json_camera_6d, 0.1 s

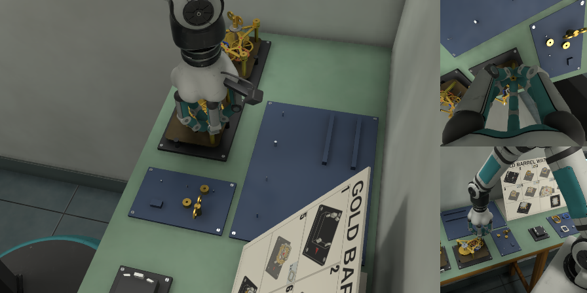R -18 -45 846, 6 62 78, -100 -1 9, 11, tips 0 -14 146, 12 -5 146, 8 10 146, -8 11 146, -13 -4 146. Base. Camera 711, -6 -62 -78
{"arm": {"position": [-0.018, -0.045, 0.846], "rotation": [-0.058, 0.786, -0.616, -0.996, -0.006, 0.086], "gripper": 0.011, "thumb": [0.000, -0.014, 0.146], "index": [0.012, -0.005, 0.146], "middle": [0.008, 0.010, 0.146], "ring": [-0.008, 0.011, 0.146], "little": [-0.013, -0.004, 0.146]}, "base": [0.000, 0.000, 0.000]}

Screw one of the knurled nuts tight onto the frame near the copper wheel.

{"arm": {"position": [-0.019, -0.046, 0.845], "rotation": [-0.058, 0.785, -0.617, -0.996, -0.008, 0.084], "gripper": 0.000, "thumb": [0.000, -0.008, 0.144], "index": [0.005, -0.002, 0.142], "middle": [0.002, 0.005, 0.142], "ring": [-0.002, 0.006, 0.142], "little": [-0.004, -0.001, 0.141]}, "base": [0.000, 0.000, 0.000]}
